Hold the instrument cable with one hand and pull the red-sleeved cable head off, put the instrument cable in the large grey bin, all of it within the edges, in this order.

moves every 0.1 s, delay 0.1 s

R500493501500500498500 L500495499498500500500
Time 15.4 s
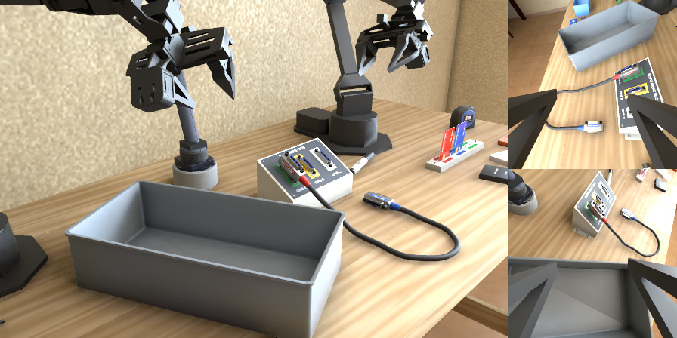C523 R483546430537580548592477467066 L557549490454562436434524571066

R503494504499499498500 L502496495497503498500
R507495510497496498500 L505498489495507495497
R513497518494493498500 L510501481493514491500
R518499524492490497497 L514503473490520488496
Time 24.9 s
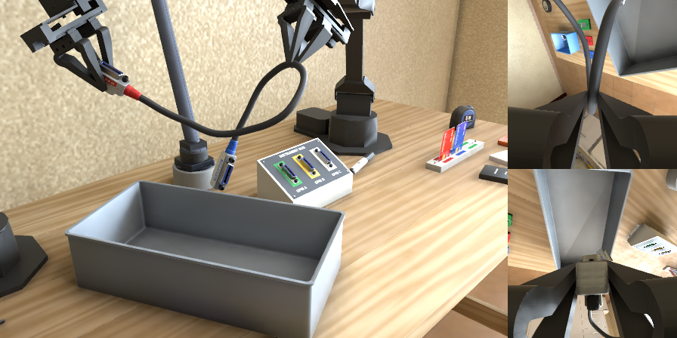C523 R447537421541591505527483595019 L512530423472567431566566537009

L494486499
hold
hold
hold
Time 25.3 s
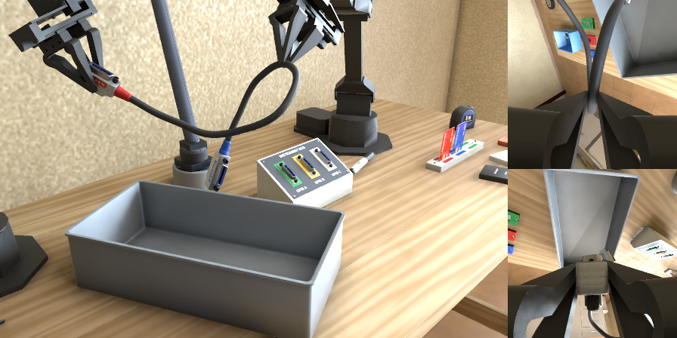C523 R444537420541591503526485595019 L510530422472566430564567538009

hold
R500504499500499499500 L500497499
R503512499500500500500 L501508498498499501500
R507524499502502501500 L502522496500499500500
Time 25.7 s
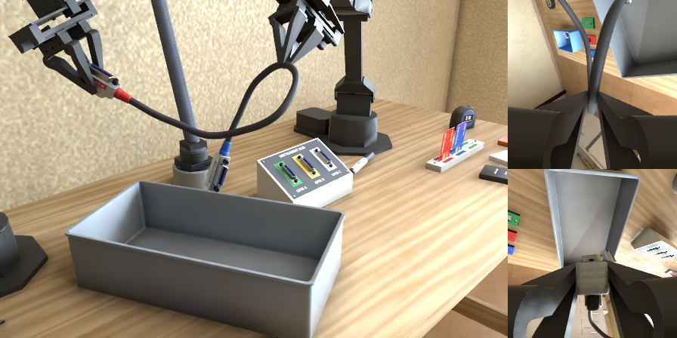C523 R444538419541591503526485595019 L510532421472566430564567538009

R509533500503503502500 L503527497500500500500
R510541501504504503500 L502529498500500499500
R510545504504505504500 L500532499500501498500
R509548507504505506500 L498533501501504495500
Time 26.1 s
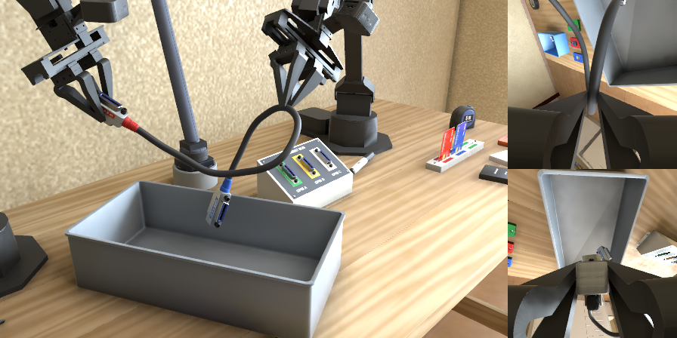C523 R447550419537593504531483594019 L510547419474570433565563541009

R508552510504505508500 L496537501501508491500
R506555510503503509500 L494543500502512488500
R504558508502502509500 L494550498503514487500
R503560506501501509500 L498549494503515486500
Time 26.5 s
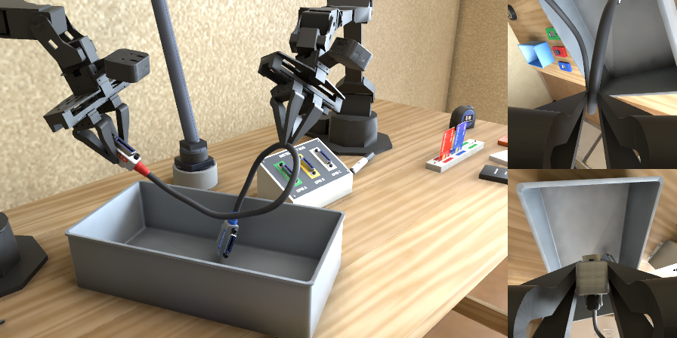C523 R449567421528596506539483591019 L511562419477575438576554537009

R502560504500501509500 L503547490503515486500
R500559503499501508500 L507546485503516485500
R500556502499500508500 L512537480501516486500
R500552501498499507500 L513529478500515487500
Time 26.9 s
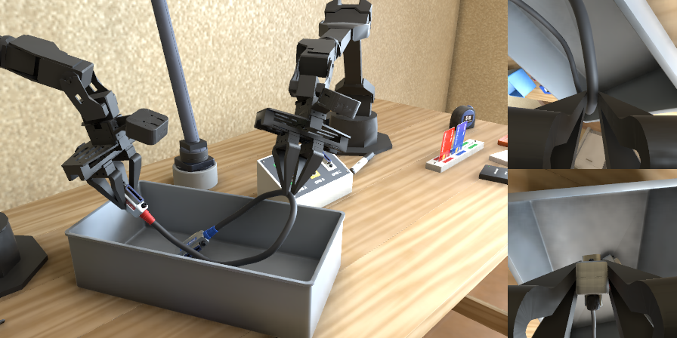C523 R449587422517598506543487589019 L512581417480582446590537524009

R500546500498499506500 L513523479499513489500
R500538501498499505500 L509515482499511491500
R500528501 L507508485498509493500
R501517500499499502500 L501501490
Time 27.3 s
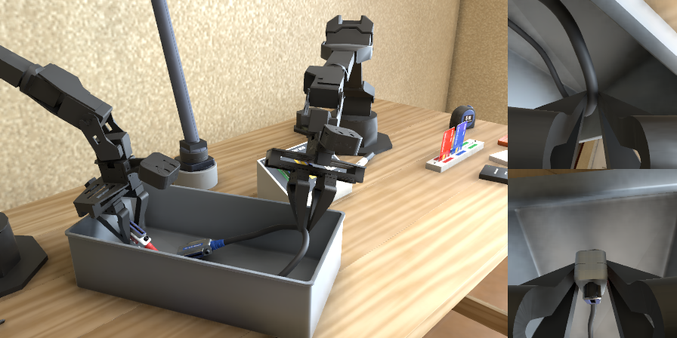C523 R448602422509599504543492590019 L518592411484586451596524511009

hold
R502503499
hold
R502500499499500499516 L492489499498502500518
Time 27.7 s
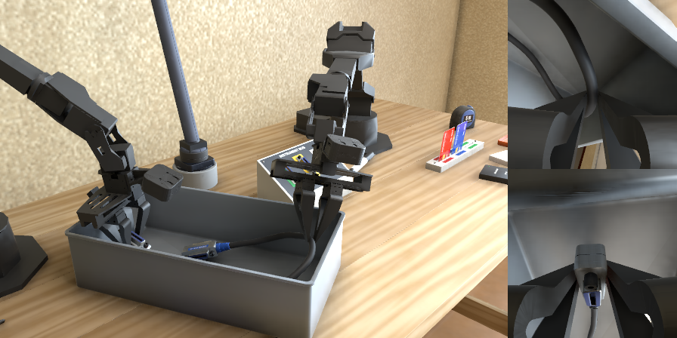C523 R448605422507600504543493590019 L520594409485586451597522509009

hold
R502499500
hold
R502499501500499499500 L495488498
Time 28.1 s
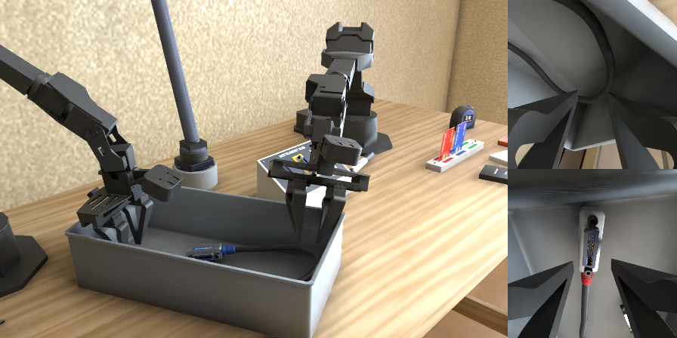C523 R448605422508600503544494590035 L518594409485586452597521508027

hold
R502498500 L498486498
R502496500 L500476502
R502490500 L501461508497501501503
R502475500 L504441516
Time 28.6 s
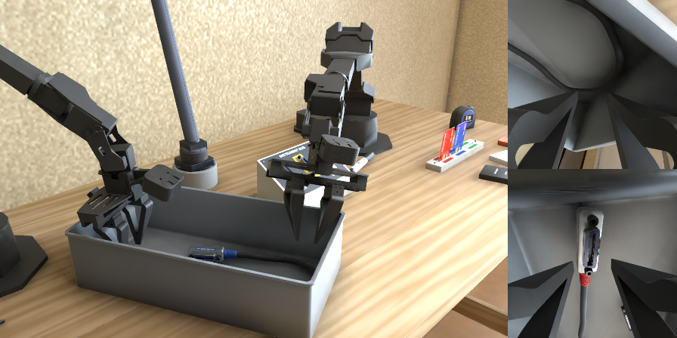C523 R448605422508600503543494590035 L518594410485587452597521508027

R503456500 L506418523496500502508
R505440500 L509411531
R504432500500501496511 L511417539497500501511
R502431500501501493500 L514425547499500500500
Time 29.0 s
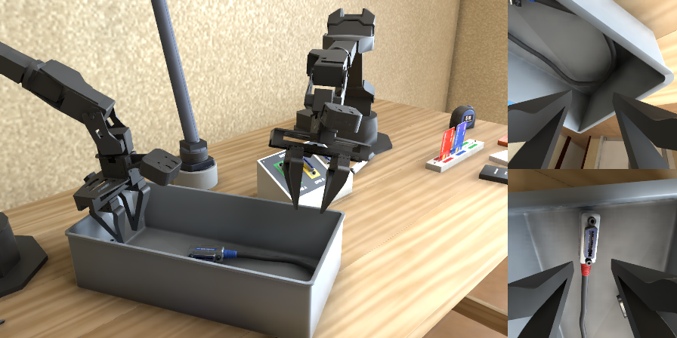C523 R447596422506600503543494590035 L520582416485587453598521508038

R499431500501501489518 L516430553501500500513
R495432500502502484500 L516436554501500500500
R492433500503502481511 L515443551501500500508
R491442500503502481500 L512456538500500500500
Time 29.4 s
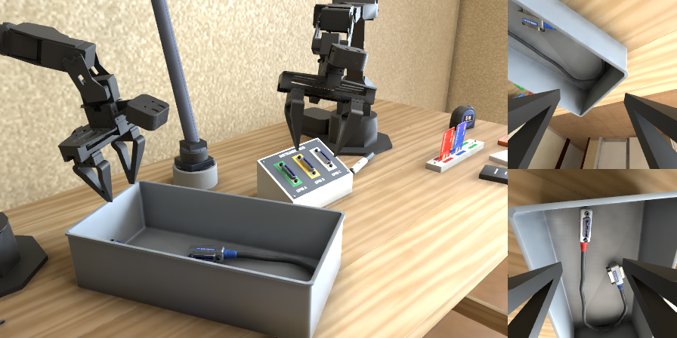C523 R446576422514599504543490590057 L524564431486589457598519508060

R492453500503502483500 L508468525
R495469500502501488500 L505477513
L503481507
R501488500
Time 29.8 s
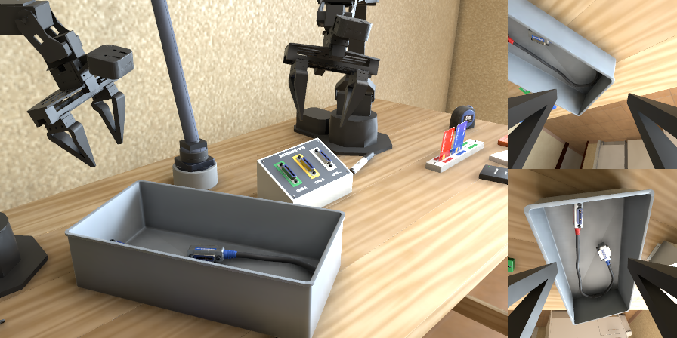C523 R443562422530595507543480588066 L526558441487590459598518509066

L502482504497500501500
hold
L502481503
hold
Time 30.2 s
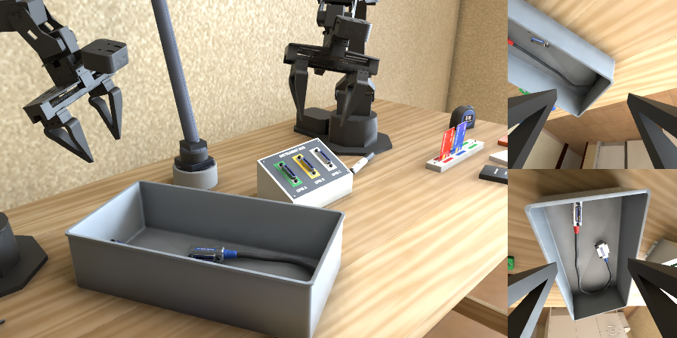C523 R443561422531595507542479588066 L527558441487591460598518509066

hold
hold
hold
hold
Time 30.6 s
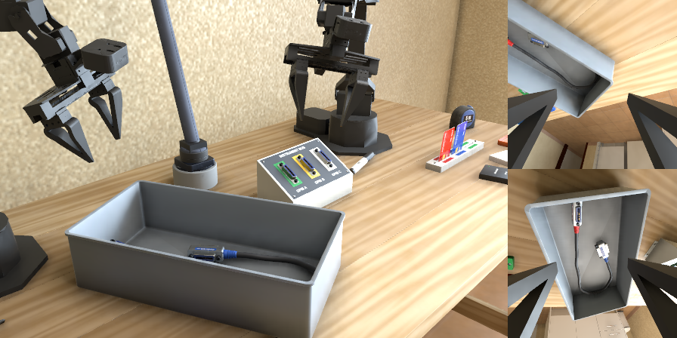C523 R443561422532595507542479588066 L527558441487591460598518509066

hold
hold
hold
hold
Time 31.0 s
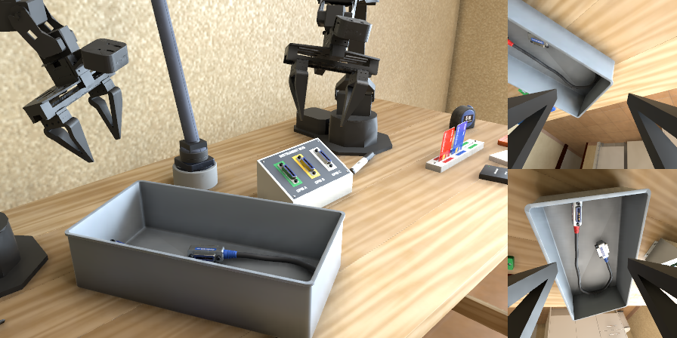C523 R443561422532595507542479588066 L527558441487591460598518509066

done
